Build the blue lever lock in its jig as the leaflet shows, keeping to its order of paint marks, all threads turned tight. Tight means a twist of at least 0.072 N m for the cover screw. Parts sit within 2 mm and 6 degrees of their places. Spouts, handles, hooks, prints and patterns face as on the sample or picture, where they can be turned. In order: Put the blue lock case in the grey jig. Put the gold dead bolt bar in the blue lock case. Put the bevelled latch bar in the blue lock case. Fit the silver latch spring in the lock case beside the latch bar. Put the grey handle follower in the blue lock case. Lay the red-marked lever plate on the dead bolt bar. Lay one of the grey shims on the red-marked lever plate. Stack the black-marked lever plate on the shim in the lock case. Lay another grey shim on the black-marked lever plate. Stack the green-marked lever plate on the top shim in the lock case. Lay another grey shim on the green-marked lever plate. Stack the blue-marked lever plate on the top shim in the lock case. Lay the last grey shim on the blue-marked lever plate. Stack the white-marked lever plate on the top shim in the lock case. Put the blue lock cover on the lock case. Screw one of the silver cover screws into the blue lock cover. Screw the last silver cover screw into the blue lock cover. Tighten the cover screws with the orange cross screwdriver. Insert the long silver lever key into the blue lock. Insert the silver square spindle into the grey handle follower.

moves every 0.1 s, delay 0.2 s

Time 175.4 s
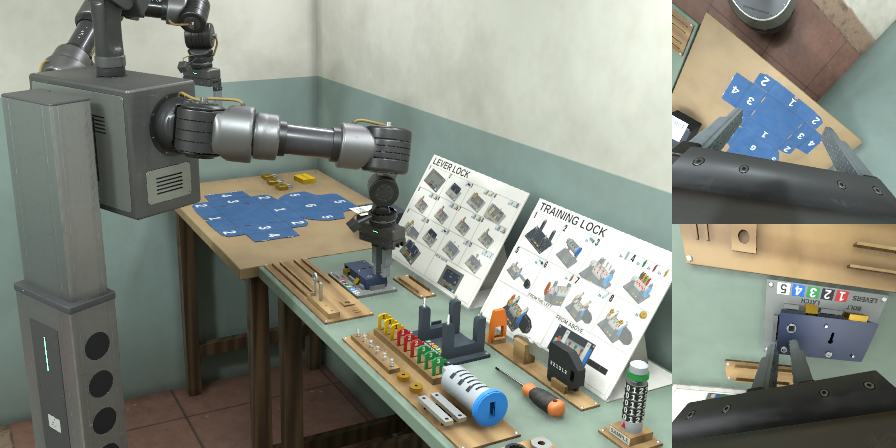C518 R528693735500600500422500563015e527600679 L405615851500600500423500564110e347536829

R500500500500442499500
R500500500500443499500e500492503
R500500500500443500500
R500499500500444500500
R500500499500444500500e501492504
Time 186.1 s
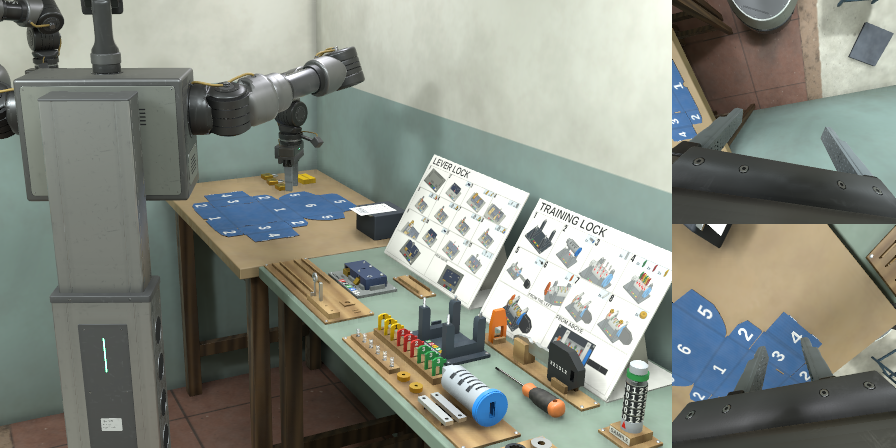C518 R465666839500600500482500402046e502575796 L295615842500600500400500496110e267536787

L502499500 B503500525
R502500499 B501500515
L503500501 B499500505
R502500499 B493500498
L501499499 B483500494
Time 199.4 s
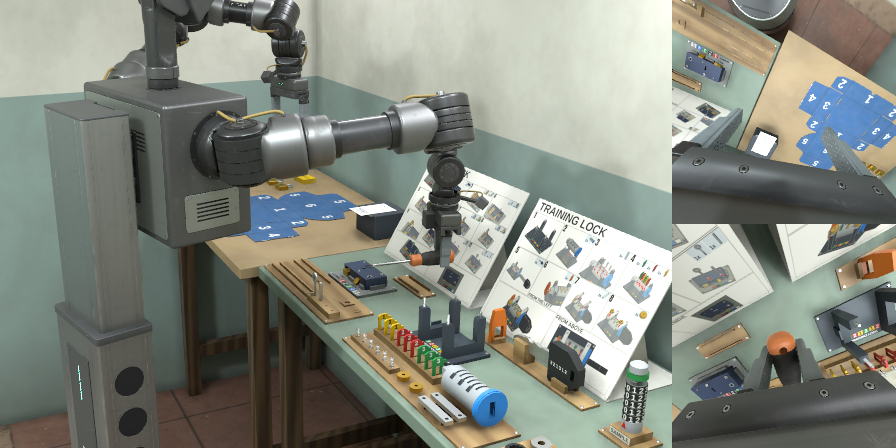C518 R560671700499600500523500403033e552579642 L469615803500600500437500578110e408536793

R493501528500490500500
R495501518500493500500
R498500508
hold
hold
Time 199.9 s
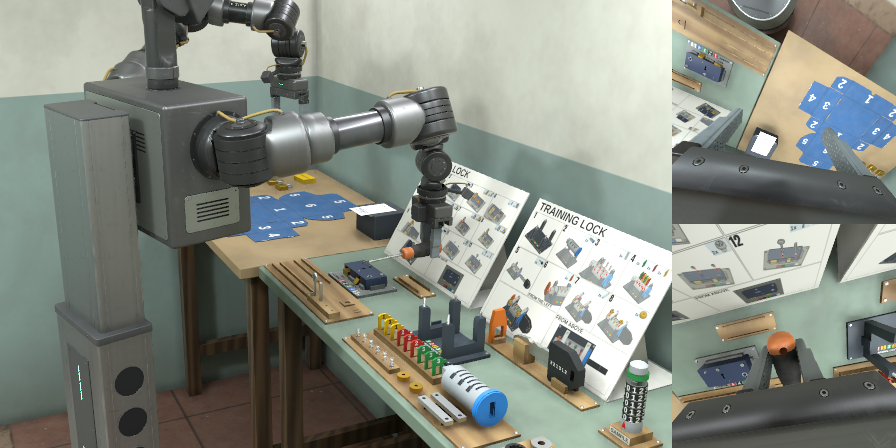C518 R555672716500600500542500409033e546579660 L469615803500600500437500578110e408536793

hold
hold
R500501501501500497500
R501502503503500493500
R501503504505500488500
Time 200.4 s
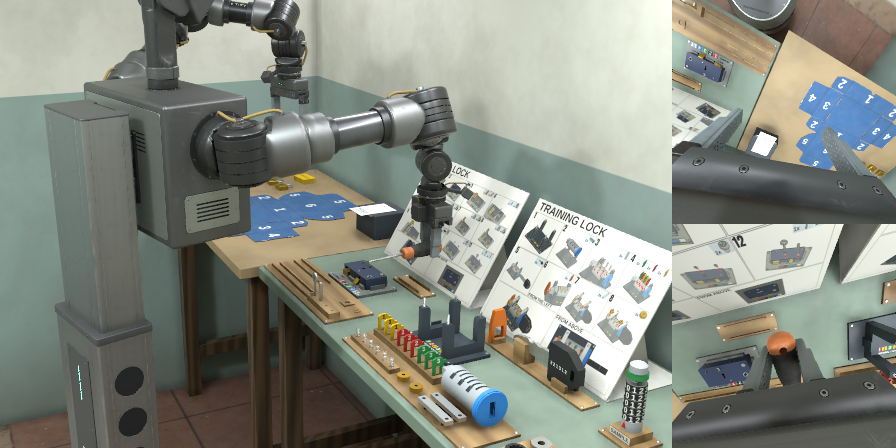C518 R555672716500600500542500409033e546579661 L469615803500600500437500578110e408536793

R502503505507499486500
R502503506508499484500
R502503506508500484500
R501504505507500484500
R501504505507500485500
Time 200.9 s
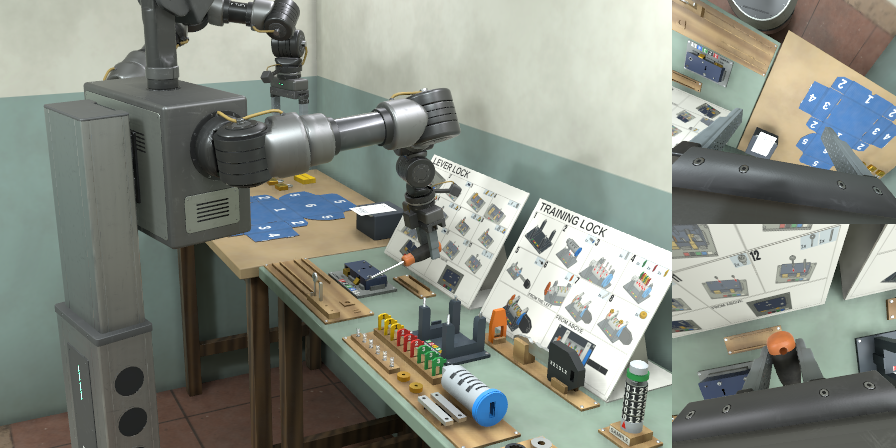C518 R556674719523597511543500410033e547579658 L469615803500600500437500578110e408536793

R499505505506500487500
R498506503505500490500
R496510500503500494500
R495513498
R494511497
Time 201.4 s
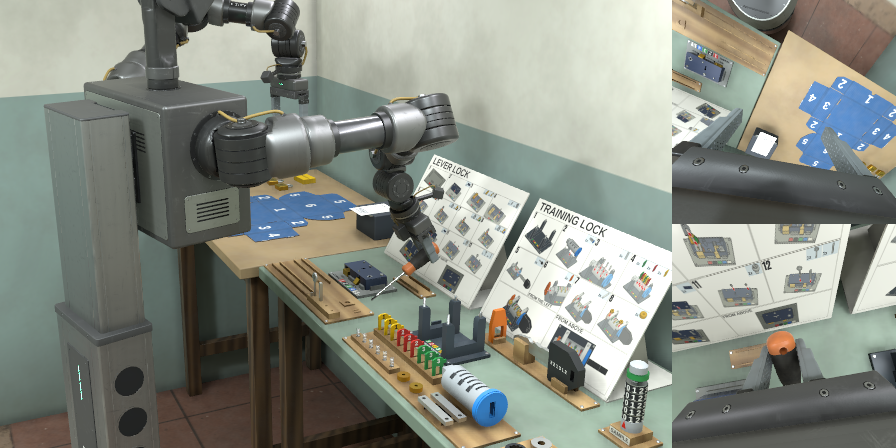C518 R556677721544587521543500410033e547582659 L469615803500600500437500578110e408536793

R494505497
R496502498
hold
hold
hold
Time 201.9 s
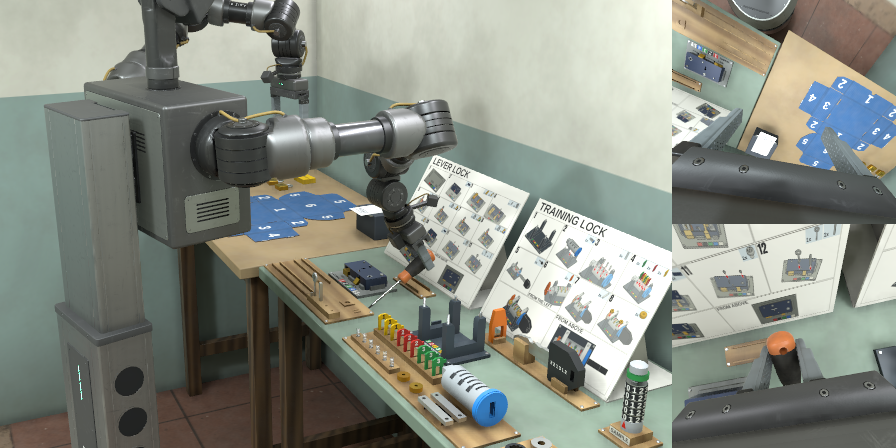C518 R554680720545587522543500410033e546586660 L469615803500600500437500578110e408536793

R496496498499500502500
R492491496498500503500
R488486493497500506500
R485482492496500508500e501482495
R482481491495499509500e500479496
R481481491495499509500
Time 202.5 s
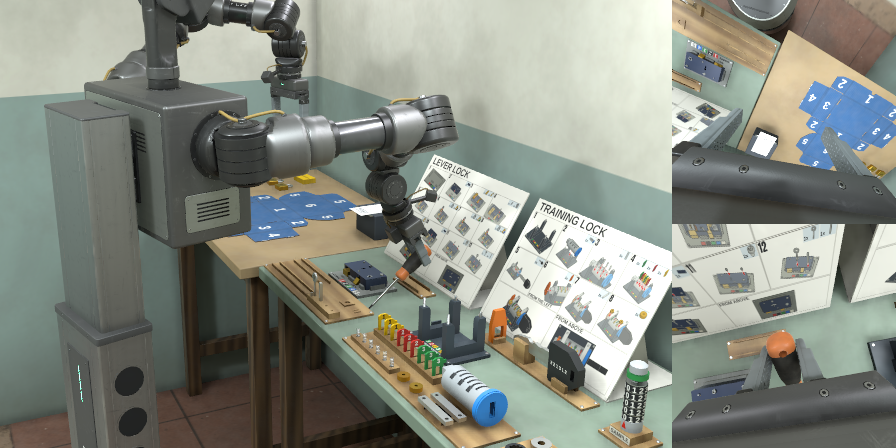C518 R551676719541589519542500409033e547583659 L470615803500600500437500578110e408536793

R481483491496500509500
R480484491496501509500
R478486490496500509500
R478487490496500509500
R477489489496500509500
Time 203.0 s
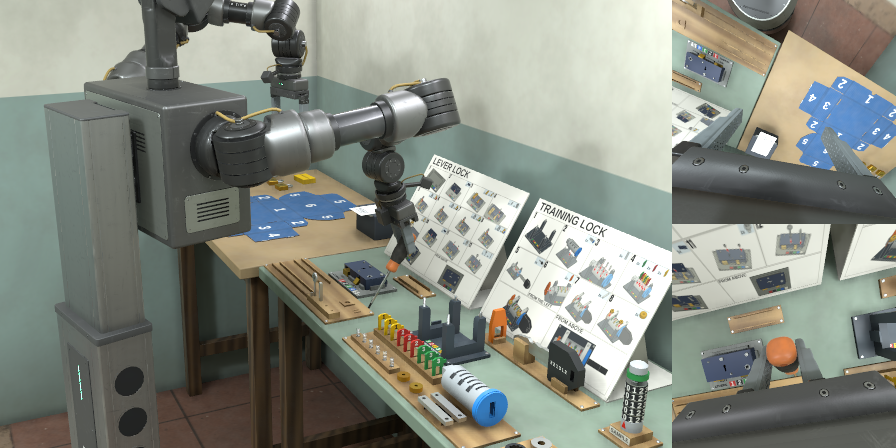C518 R541668714527596513543500410032e547575657 L470615803500600500437500578110e408536793

R476490489495500509500e498487499
R476492489495500509500e496483501
R475493489495500510500e497486500
R475495488496500510500e500493496
R476497488496500509500e501499497
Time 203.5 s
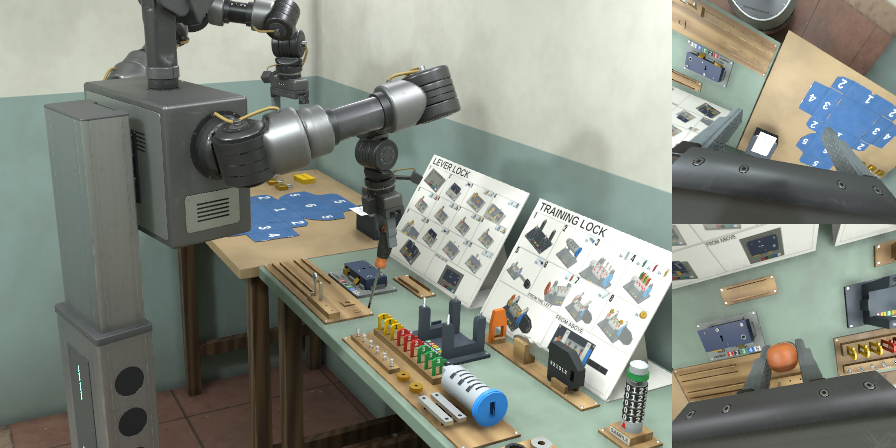C518 R529663708513599506543500410032e546568656 L470615803500600500437500578110e408536793

R480499490496500508500
R485500493497500506500
R492501496498500504500
R496500498
hold
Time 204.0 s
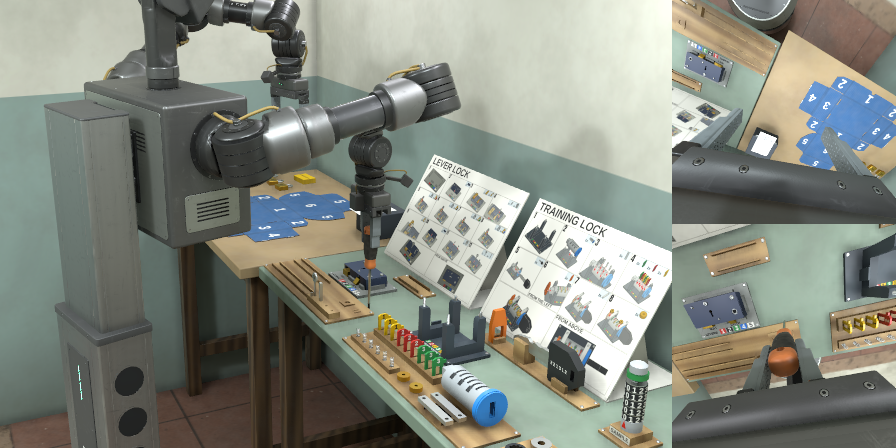C518 R520662704501600500543500410032e546567655 L470615803500600500437500578110e408536793

hold
R499489500
R499478500
R499468501
R499468505e491470498
R502478523500498500500e484472514
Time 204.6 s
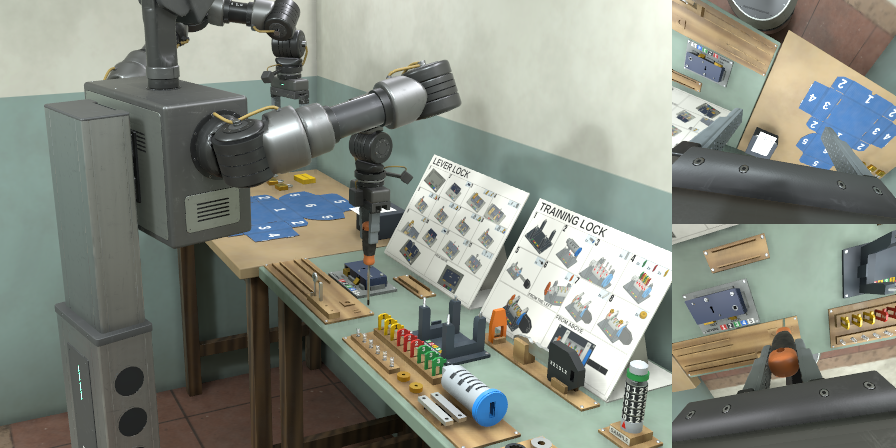C518 R519658704499600499543500410031e546565654 L470615803500600500437500578110e408536793

R503490542500495500500
R504498554500494499500
R504500557501494499500
R503500556501494500500
R503499554501494500500
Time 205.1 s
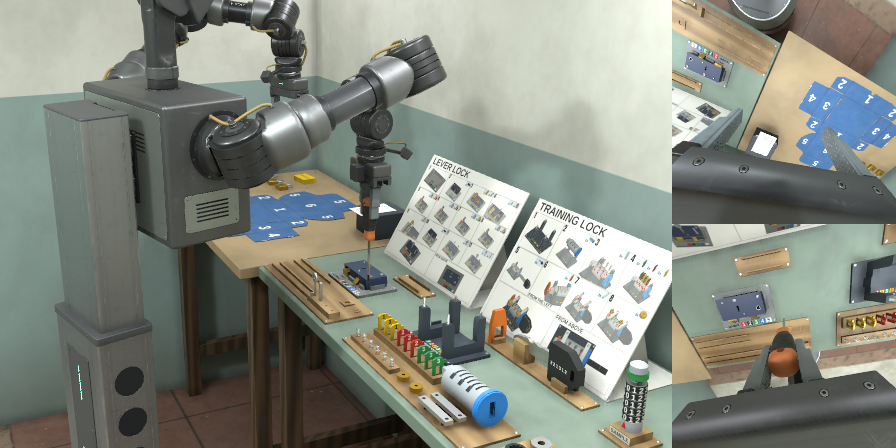C518 R520648718499600499548500412031e538556664 L469615803500600500437500578110e408536793

R503499550501494499500
R503500543501495499500
R502504530500496499500
R502506517
R501505506
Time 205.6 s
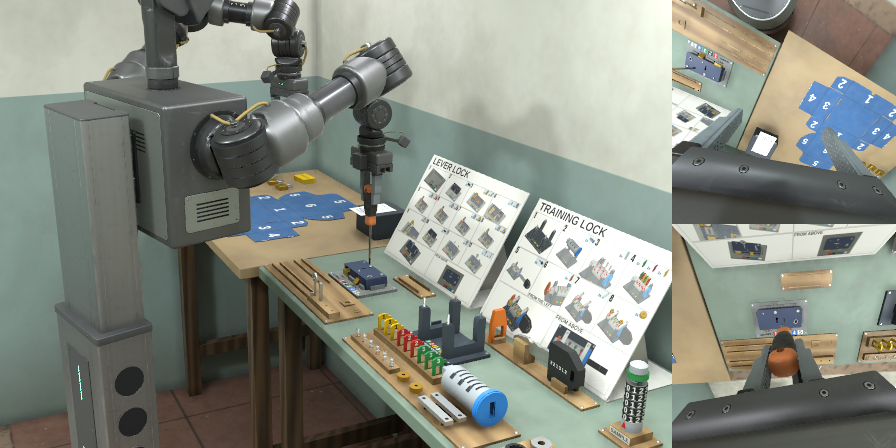C518 R521648745499600500557500418031e522560685 L469615803500600500437500578110e408536793

R501502501501500500500
R500500499
hold
hold
R500500500500501500500
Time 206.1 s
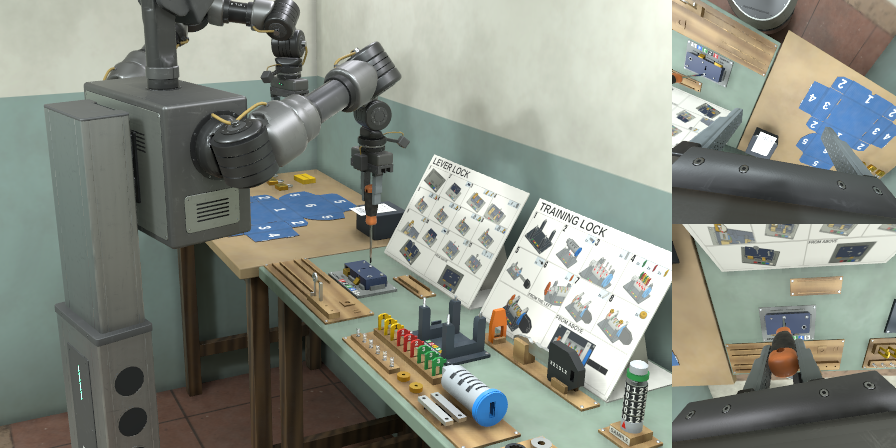C518 R522650749500600500558500419031e519562689 L470615803500600500437500578110e408536793

R500501499500503500500
R499502499500504500500
R499503499500504500500
R499503500500507500500
R500503500500514500500
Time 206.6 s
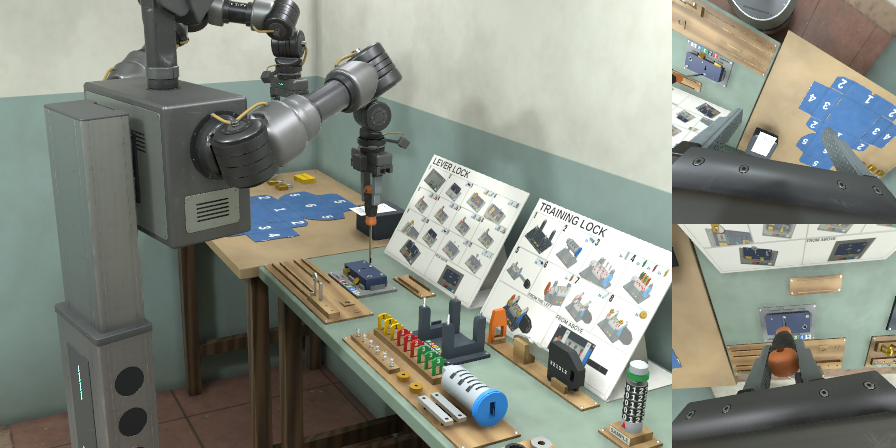C518 R522651749500600500556500417031e519563689 L469615803500600500437500578110e408536793

R500503500500518500500
R500503500500520500500
R500503500500520500500
R499502500500520500500
R499501500500520500500
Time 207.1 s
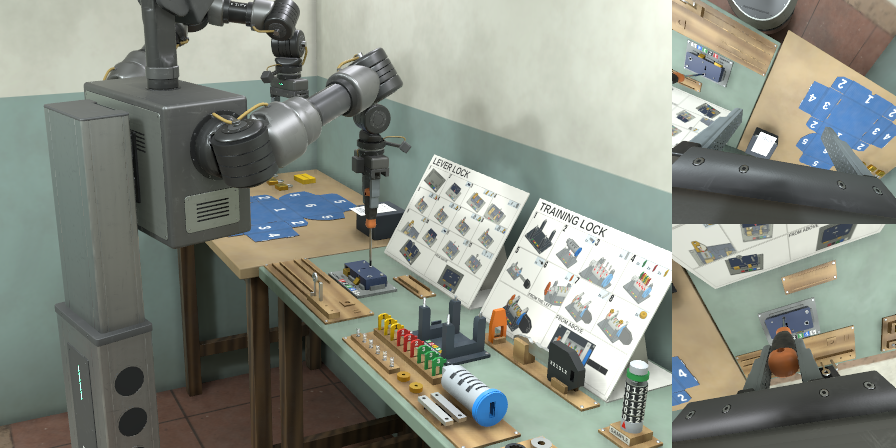C518 R522652749500600500534500406031e520566690 L469615803500600500437500578110e408536793

R500502500500520501500
R500502500500517501500
R500502500501513501500
R500503500501509500500
R500500500500497500500
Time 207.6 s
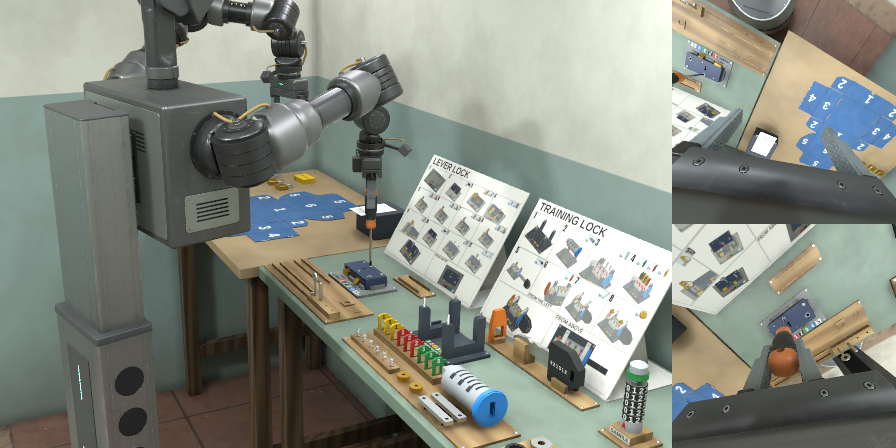C518 R522653749500600500500500400031e520568690 L469615803500600500437500578110e408536793

hold
hold
hold
hold
R500499500500500500500
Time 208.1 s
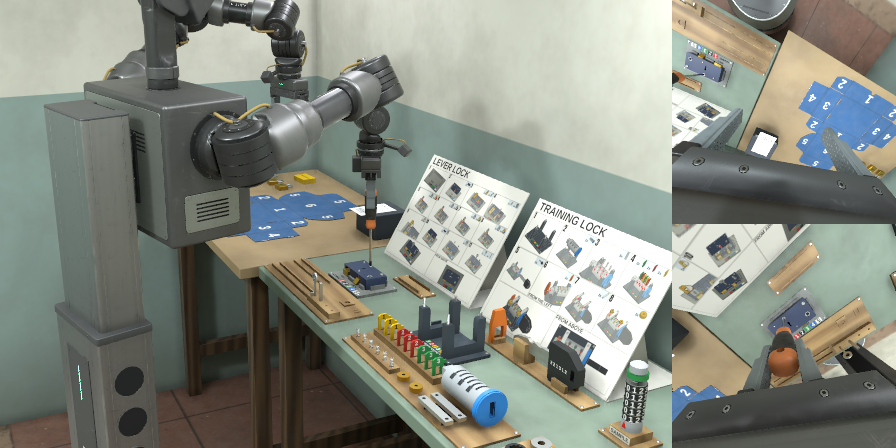C518 R521653749500600500499500400031e520568690 L469615803500600500437500578110e408536793

R500498500500502500500
R500497500500503500500e498494500
R500495500e498491499
R500495500e498492499
hold
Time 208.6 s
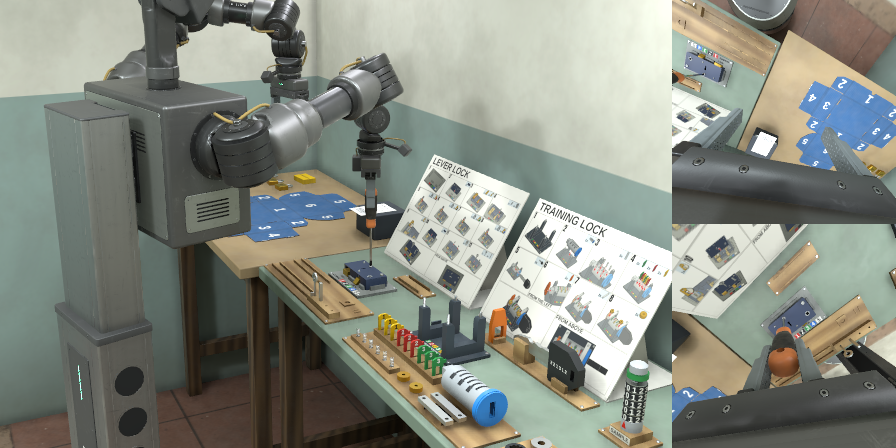C518 R522652749500600500496500400031e520568690 L470615803500600500437500578110e408536793

hold
hold
R502496494500497500500
R505493488500493500500
R509494480500488500500
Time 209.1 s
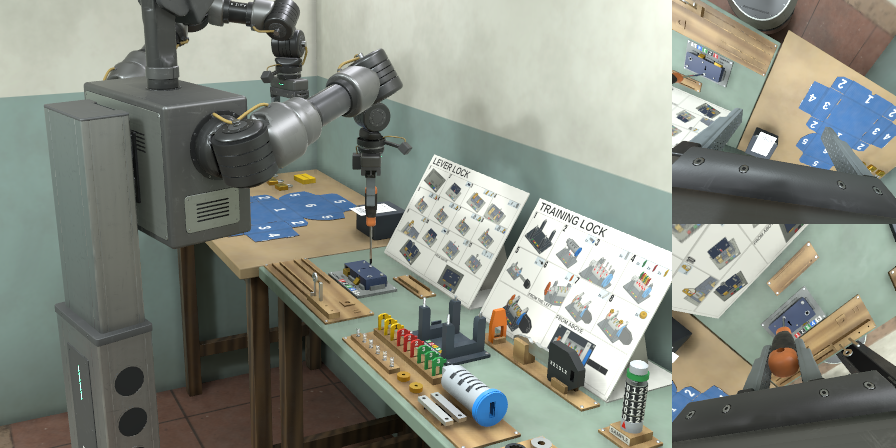C518 R522651749500600500497500400031e520566690 L469615803500600500437500578110e408536793

R511498474500485500500
R512499474500485500500
R510500478500487500500
R506503485499490500500
R503506491499494500500
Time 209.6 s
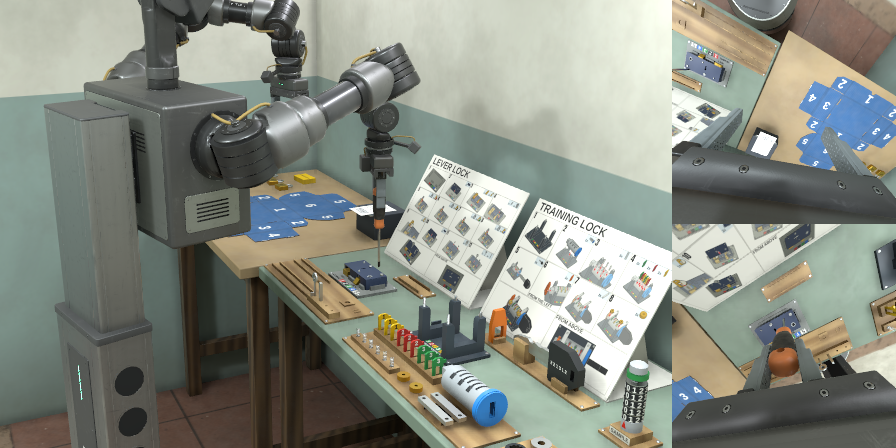C518 R527649738501600500519500402031e528561680 L470615803500600500437500578110e408536793

hold
hold
R500500499
hold
hold
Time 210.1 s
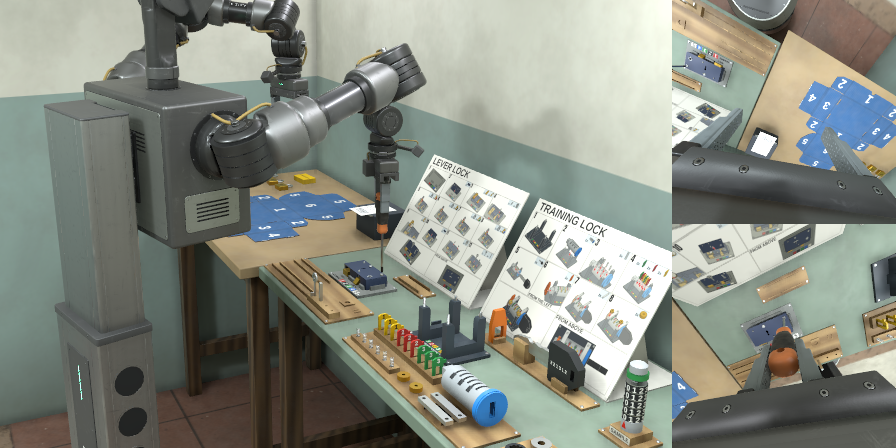C518 R528651735501600499526499403031e531561677 L469615803500600500437500578110e408536793

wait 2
R500501501500501500500
R500502501500503500500
R500503501500504500500
R499502500501505500500
R499502500500511500500
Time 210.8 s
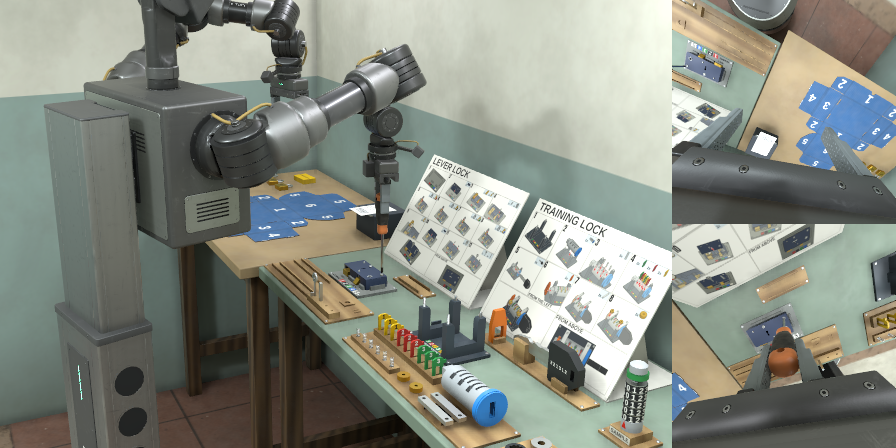C518 R528651735501600499524499403031e531562677 L469615803500600500437500578110e408536793

R500502500500516500500
R500502501500519500500
R500502501501520500500
R501502500501521500500
R501502500501521501500
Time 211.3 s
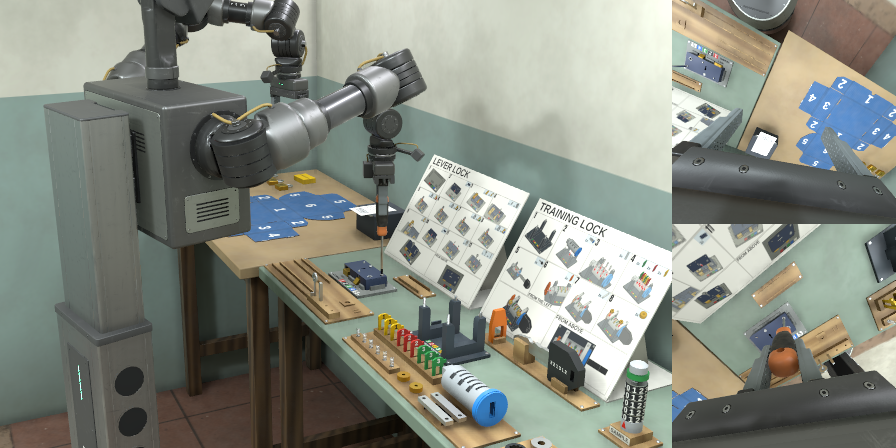C518 R528652735501600499503499400031e531564678 L469615803500600500437500578110e408536793

R501502501501520501500
R500503501500520500500
R500503501500520500500
R500502500501520500500
R501502500501521500500
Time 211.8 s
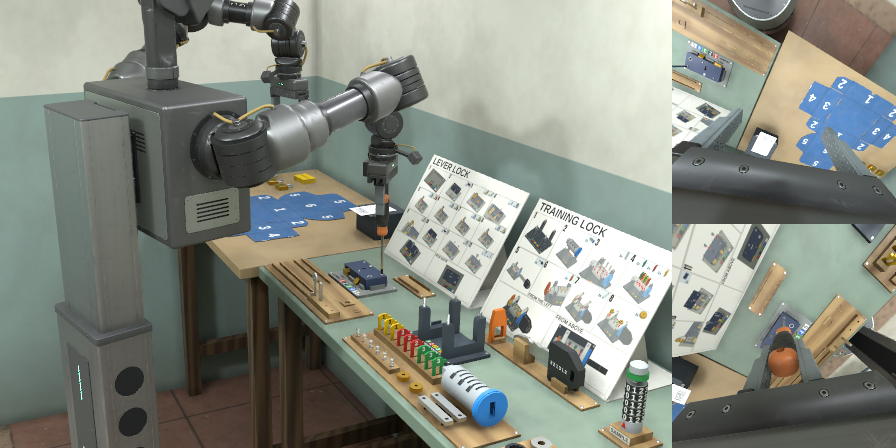C518 R528652736500600499467499406031e532567678 L469615803500600500437500578110e408536793

R501502501500520501500
R501503501500520501500
R500503500500520500500
R500503500501521500500
R501502500501520500500
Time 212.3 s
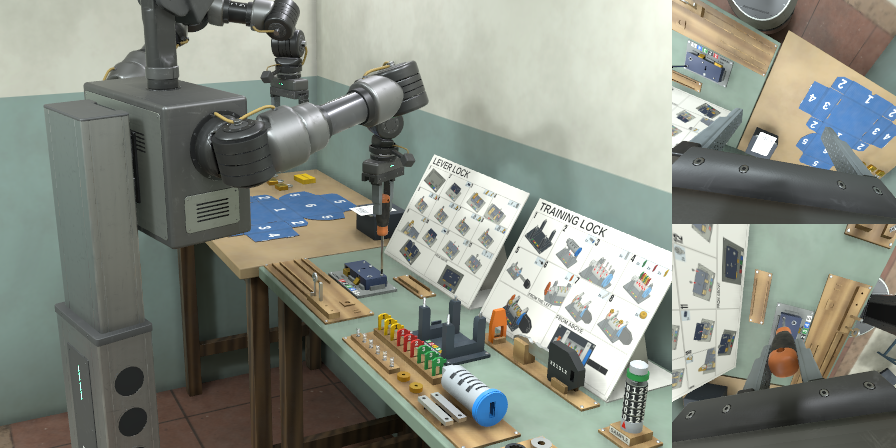C518 R528652736500600499436499423031e533569678 L469615803500600500437500578110e408536793

R501503500500520501500
R501503500500521501500
R500503500500521500500
R500503500500520500500
R501502500501520500500
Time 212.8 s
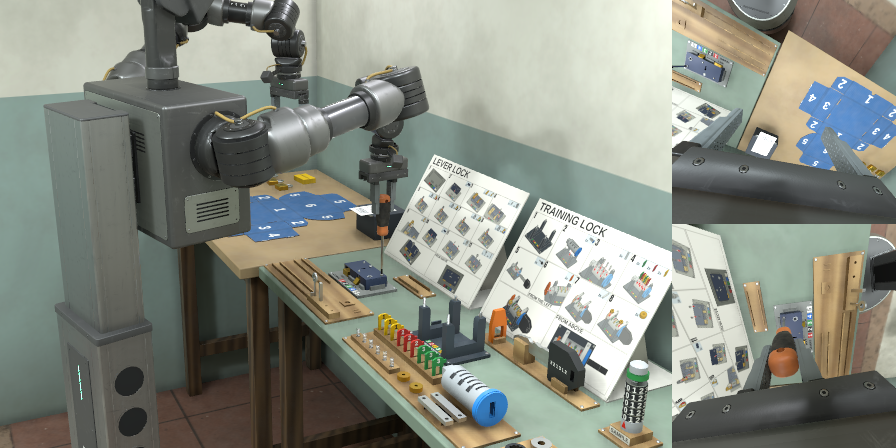C518 R528652736500600499413499451031e534572677 L469615803500600500437500578110e408536793

R501502500501520501500
R501502500500520501500
R500502500500520500500
R500502500500521500500
R500503500501521500500
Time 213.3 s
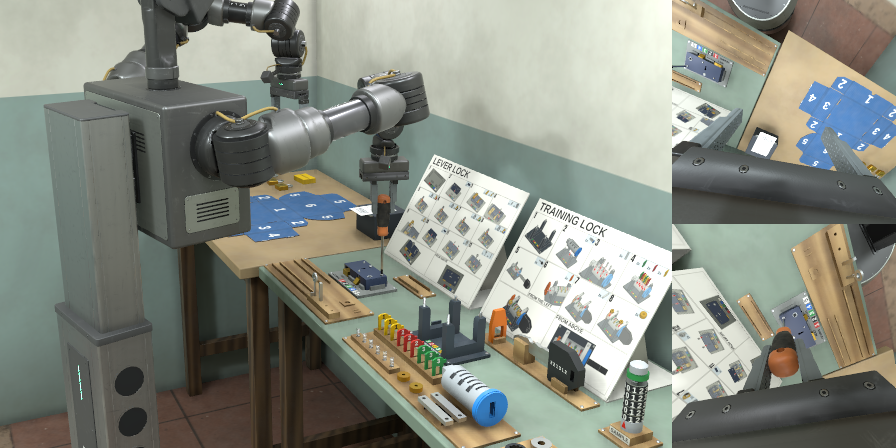C518 R529653736499600500401499485031e534574677 L469615803500600500437500578110e408536793

R500503499501520500500
R501503500500519500500
R501500500500496500500
hold
hold
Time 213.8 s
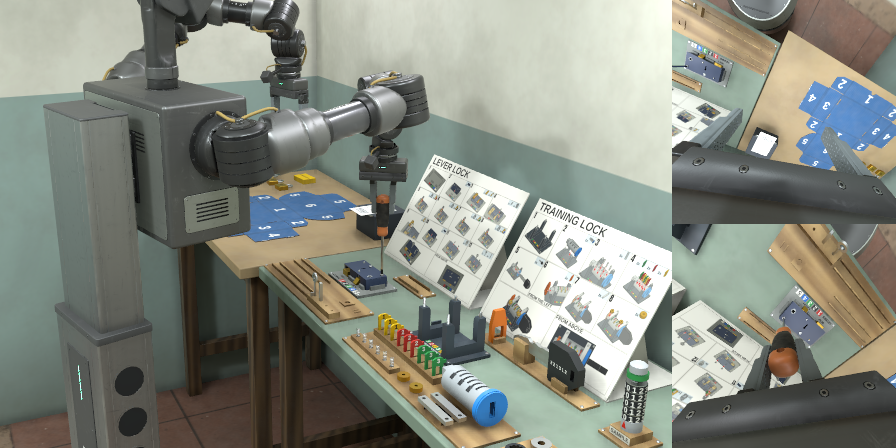C518 R529653736500600500402500520031e535575677 L469615803500600500437500578110e408536793

R500500500
hold
hold
R500499500500502500500
R500498500500503500500
R500496500e498492501
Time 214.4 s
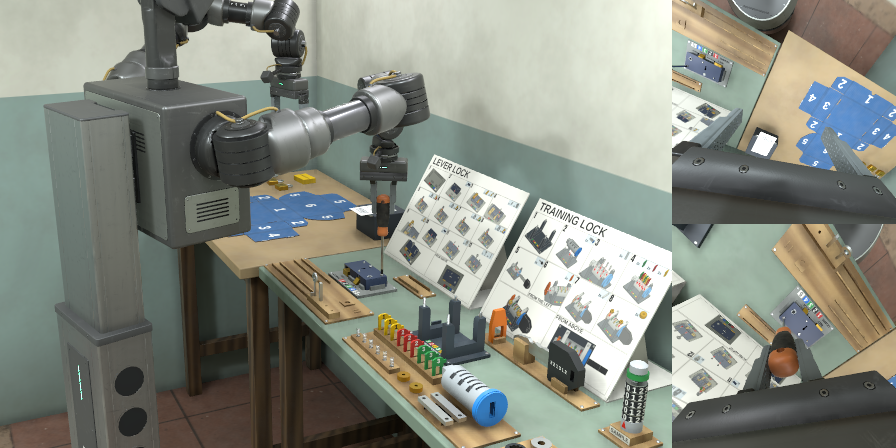C518 R529653736500600500401500510031e535574677 L469615803500600500437500578110e408536793

R500494500500501500500e498490500
Re498493501
hold
hold
R502489497e500487496
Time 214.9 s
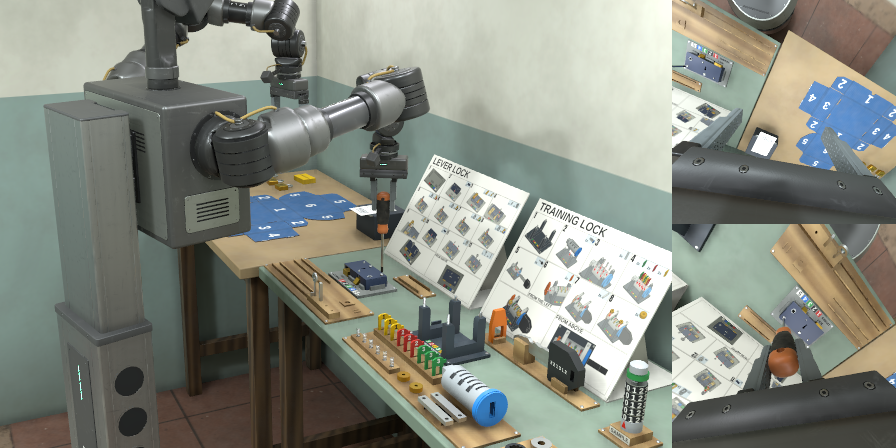C518 R529651736500600500401500513031e534572677 L469615803500600500437500578110e408536793

R504478491e502476489
R511474476e508467476
R518478460e514464461
R523480450e515461452
R524483449500499500500e511464451
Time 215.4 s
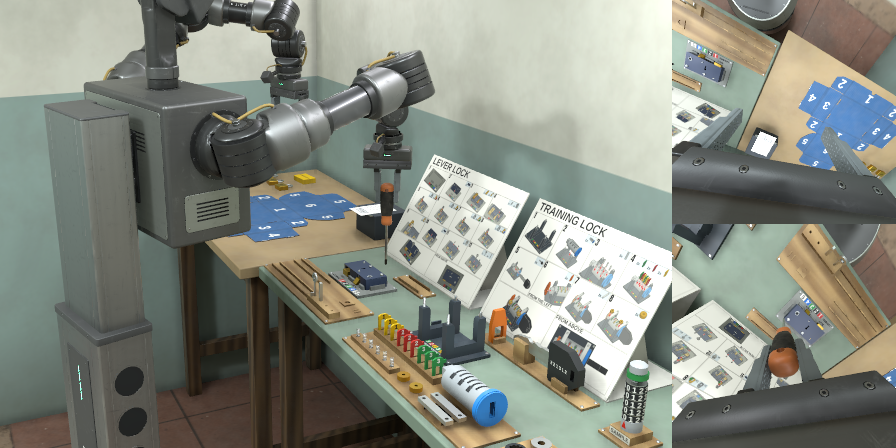C518 R532643730500600500401500513031e535563672 L469615803500600500437500578110e408536793

R524485449500497500500e511473450
R524488450500496501500e513485449
R524491450501494501500e514493447
R525495449501493500500e512497448
R525498448501491500500e509499448
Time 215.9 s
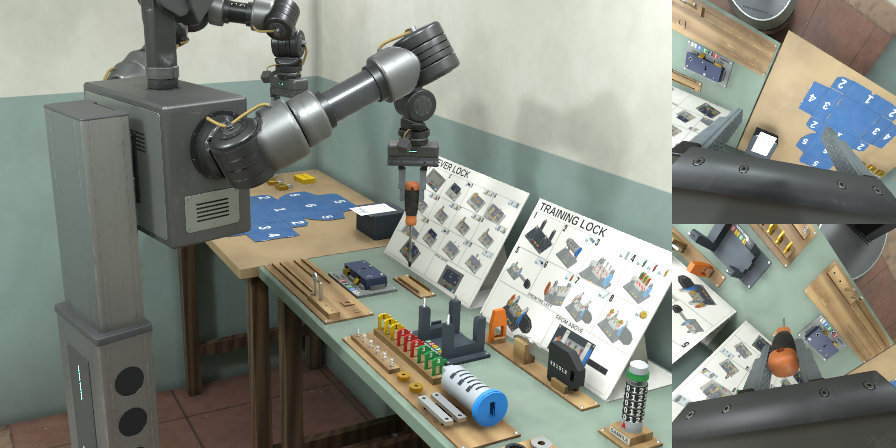C518 R544636704499600501400499509031e543548646 L469615803500600500437500578110e408536793

R525499449501490501500e506501448
R525500449501490501500e504504449
R525499450502490500500e502505450
R525500449502489500500e499505450
R525501449502489500500
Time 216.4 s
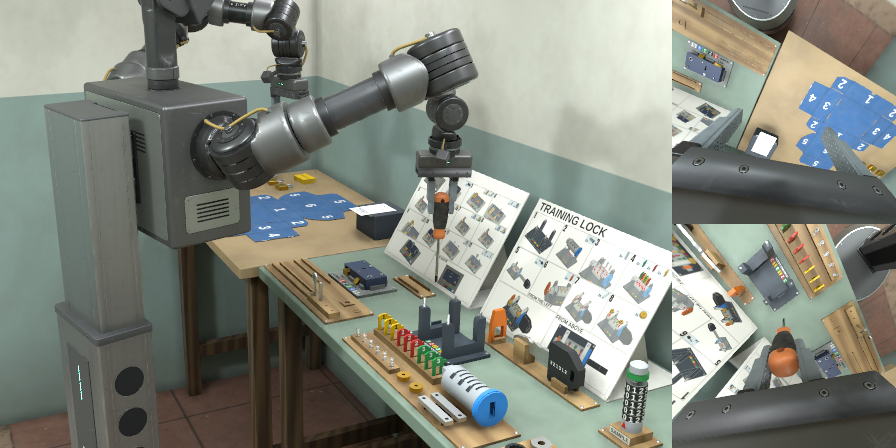C518 R558635677498600504400498492031e547548619 L469615803500600500437500578110e408536793

R526500449502490500500
R526500449501490500500
R525500450501489500500
R524501450502489499500
R524504451503490500500
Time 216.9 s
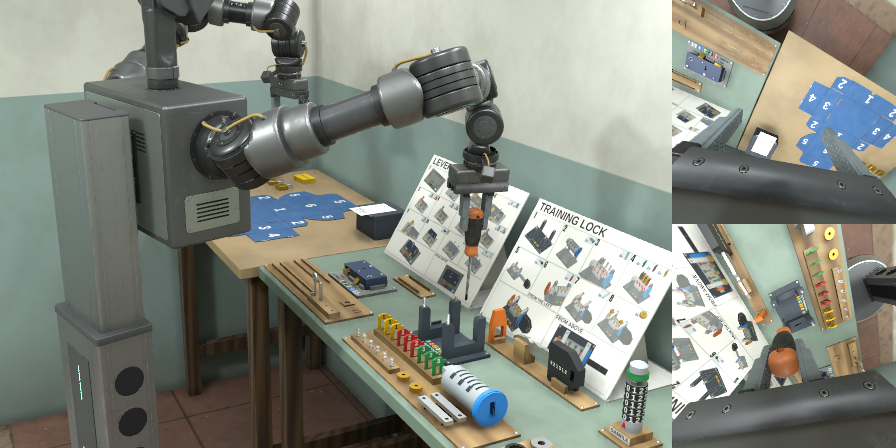C518 R571635651496600507404498473031e546553595 L469615803500600500437500578110e408536793

R524510452504491501500
R520521459507494502500
R516532467509497503500
R512538474510498504500
R510540479510499504500e500535485
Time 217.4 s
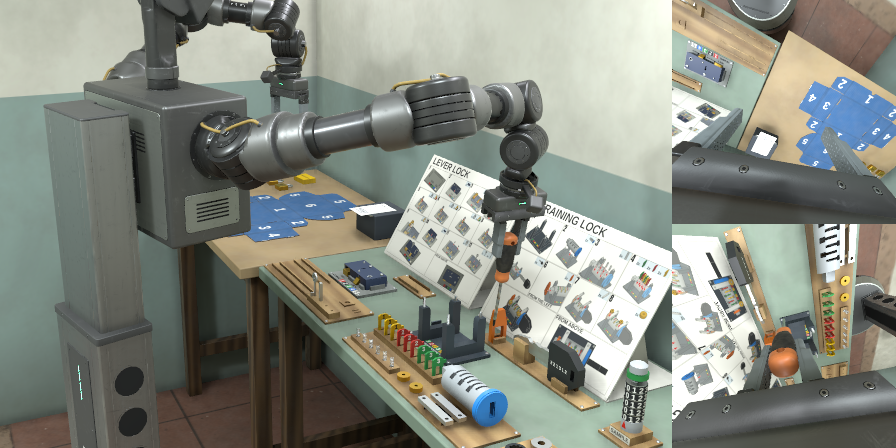C518 R583642628493598516409500459031e543561578 L469615803500600500437500578110e408536793

R506538487508500502500e500533488
R503535492504501501500e501526494
R501525497
R500516499
R502509495
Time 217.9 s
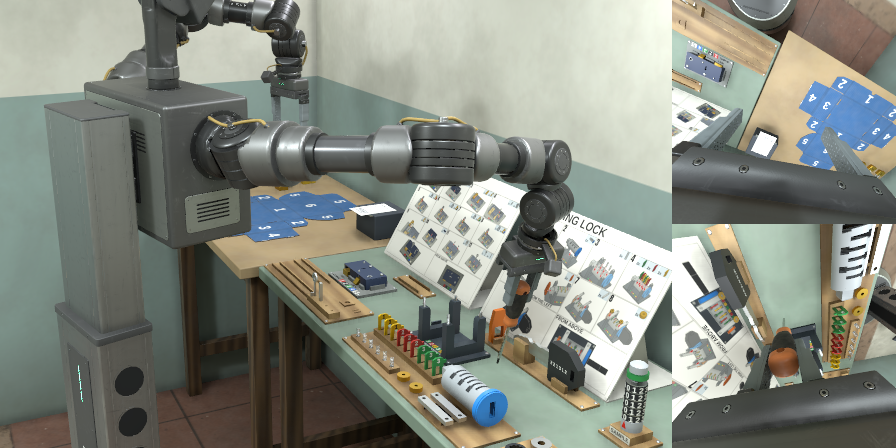C518 R587661619487595528409500459031e543577571 L470615803500600500437500578110e408536793

R505508488498500499500e501508501
R510513478495500498500
R513517471493500497500
R514521471493500497500
R512522472493500497500
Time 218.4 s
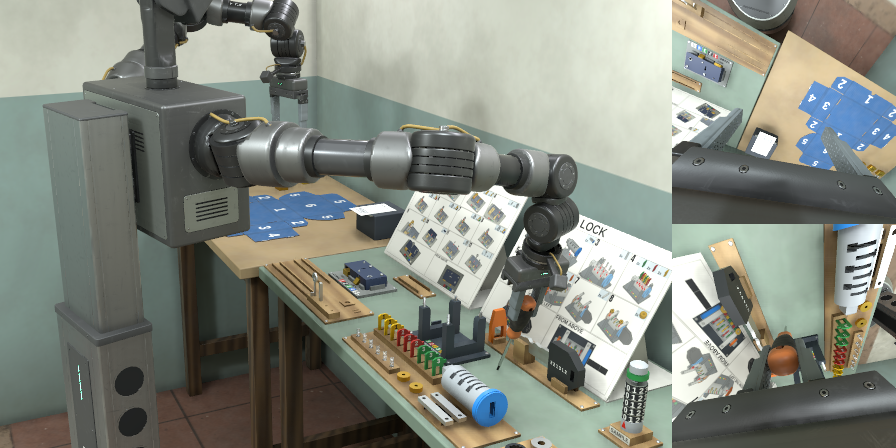C518 R589666613489596525409500458032e543581571 L469615803500600500437500578110e408536793

R511524475493500497500
R511525476493500497500e504515506
R510527478493500497500e503516507
R509530479493500497500e504514507
R508531483493500497500e504513509
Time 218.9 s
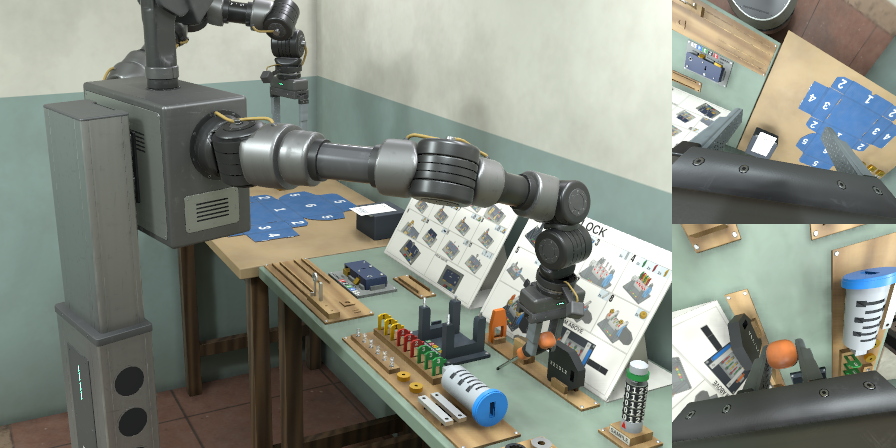C518 R595678600493599515409500458032e545585574 L469615803500600500437500578110e408536793

R506532485493500497500e506513510
R505532489494500497500
R504532491494500497500
R503527494494500497500
R502520496496500498514
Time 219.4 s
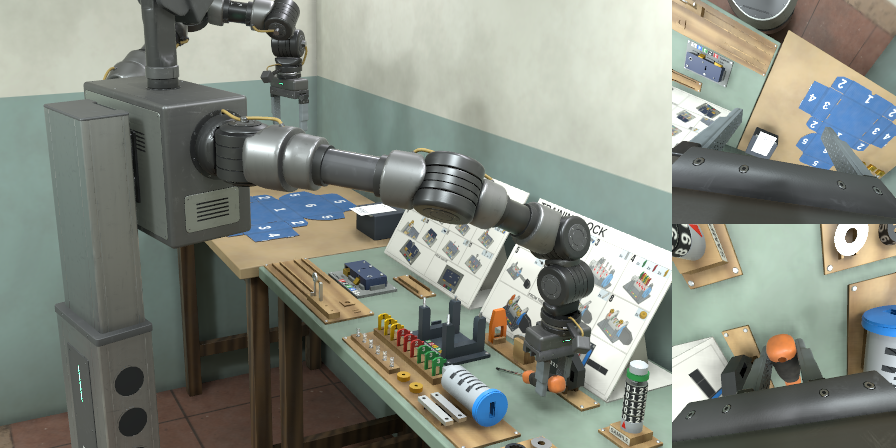C518 R599694592497600505409500458032e547593578 L469615803500600500437500578110e408536793

R501511499
R500504500499500499500
hold
hold
hold
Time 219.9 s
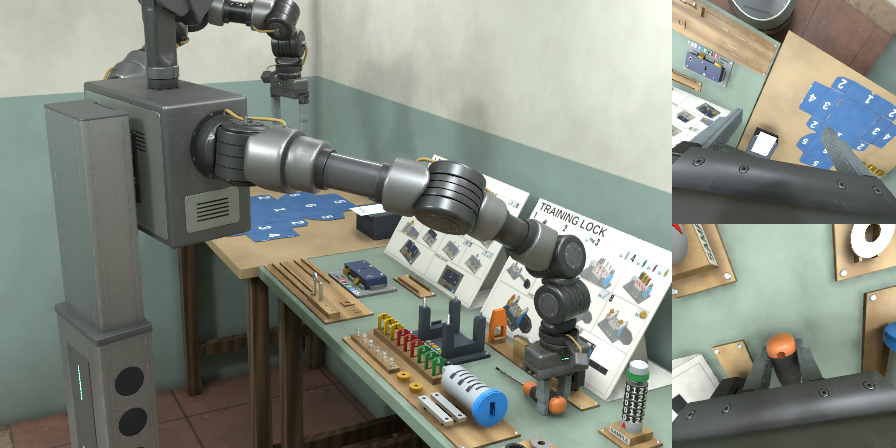C518 R600702591500600501409500458032e548598582 L469615803500600500437500578110e408536793

hold
hold
hold
hold
R500488500
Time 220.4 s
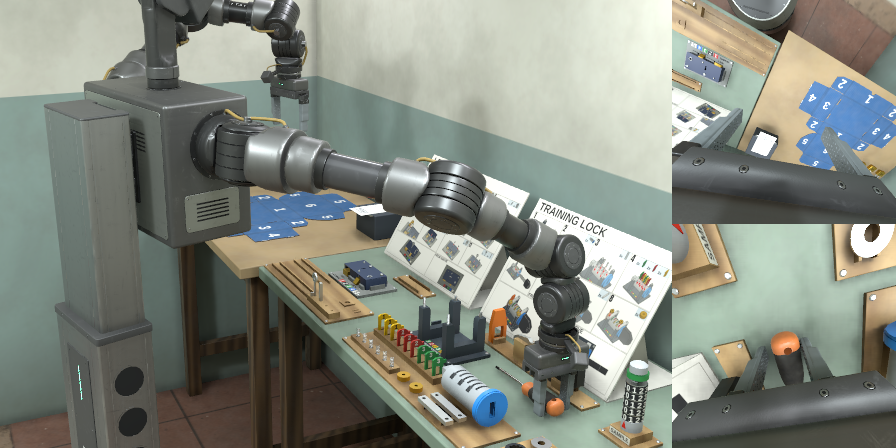C518 R600702591500600500409500458046e548597581 L469615803500600500437500578110e408536793

R500474500
R500460500
R499453501500499500500
R494450506500496500500
R488453513500491500466
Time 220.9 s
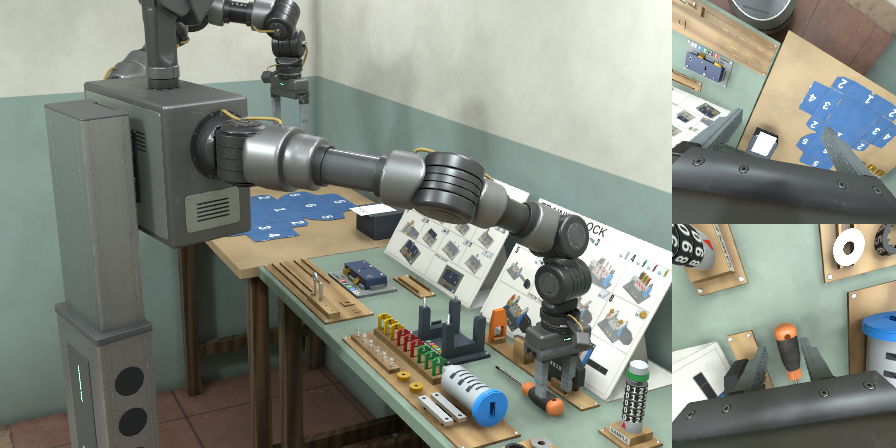C518 R600690591500600500409500458046e547592578 L470615803500600500437500578110e408536793

R478466524499482500500
R469481534499474501500
R464493540500470501500
R462499542500469501500
R461501542500469501500
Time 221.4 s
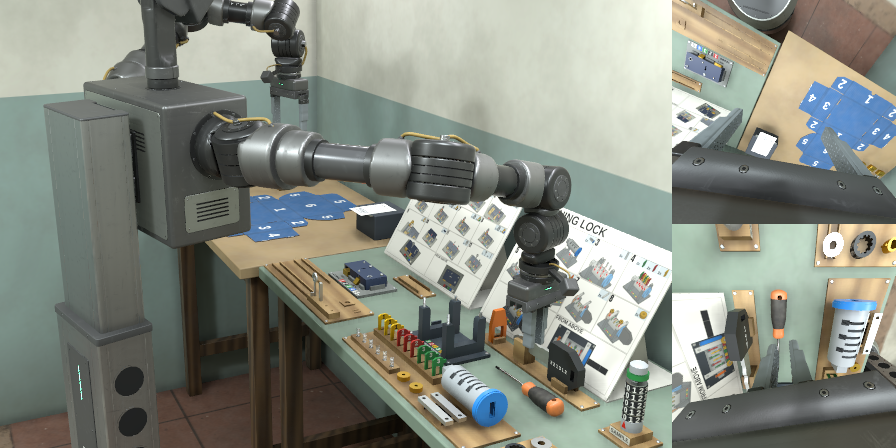C518 R589672602501600500425500434012e543584570 L469615803500600500437500578110e408536793

R462502542500469501500e505494508
R462502543501469500500
R462501542500469501500
R461501542500469501500
R461501542500469501500
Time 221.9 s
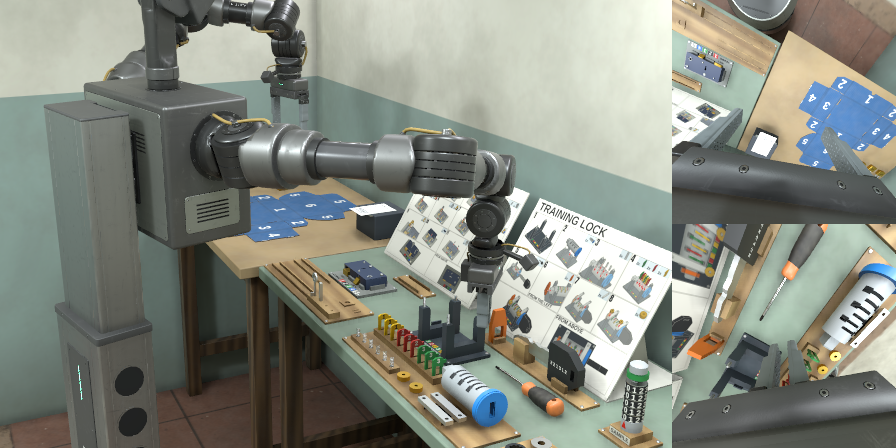C518 R570673623501600500471500404012e544582572 L469615803500600500437500578110e408536793

R462501543501469501500
R462501542500469501500e515493537
R462501542500469500500e514493544
R462501542500469500500e513494548
R462501541500469501500e511496549
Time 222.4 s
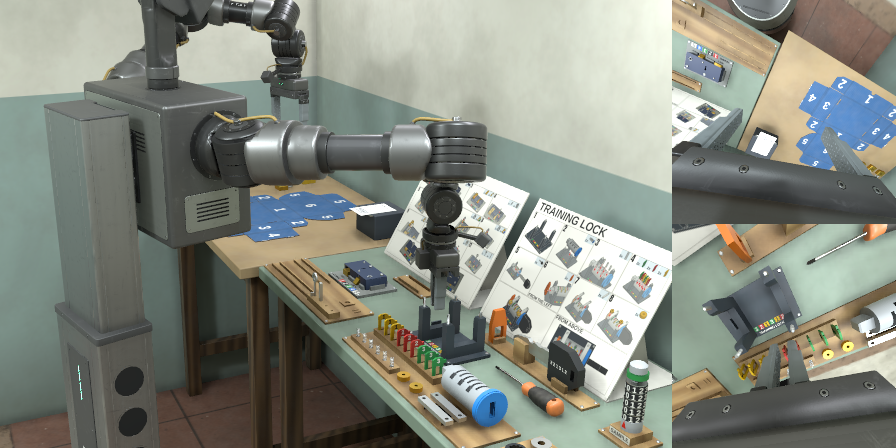C518 R550673645501600500526499404012e551580588 L470615803500600500437500578110e408536793

R463500542500469501500
R462501542500469501500
R462501541501470500500
R463500541501470500500
R463500541500470500500e493498562
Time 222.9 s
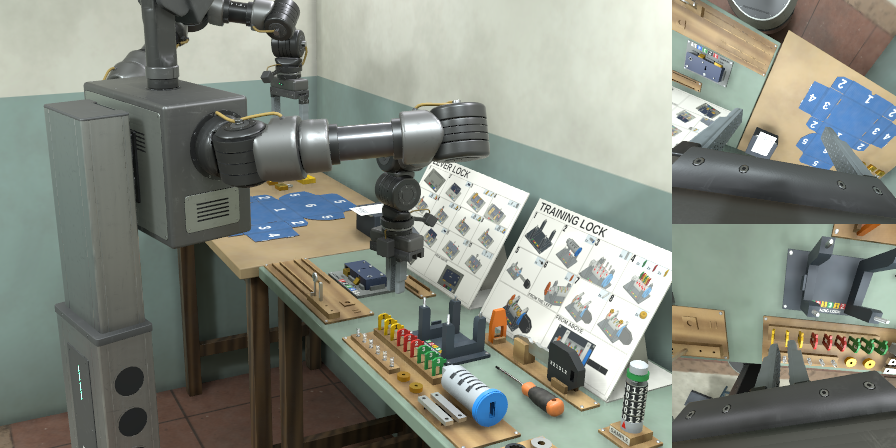C518 R531674666500600499574499432012e555578616 L469615803500600500437500578110e408536793

R462500542500469501500e488498563
R463501541500469501500e485499559
R462501542500469500500
R463500541500470500500
R463500541500470500500
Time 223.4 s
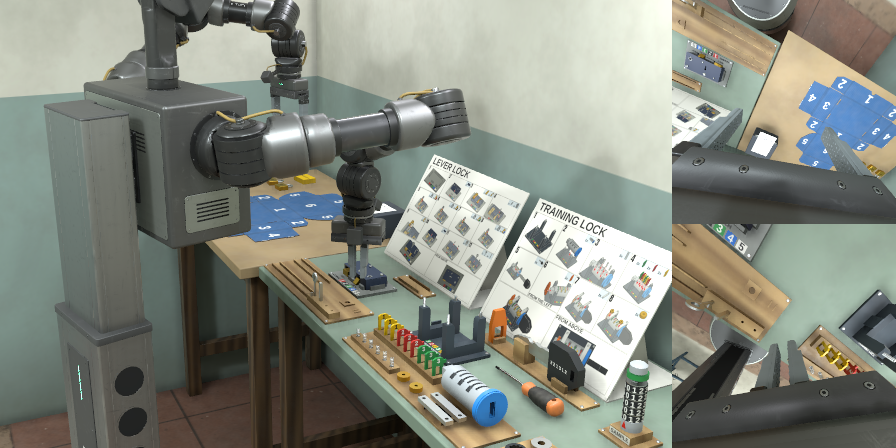C518 R511674688500600500598500482012e551578647 L469615803500600500437500578110e408536793

R463501540501470500500
R467503536501473500500
R472505531500477501500
R481508521500484501500e481503524
R490509511501492500500e490504513
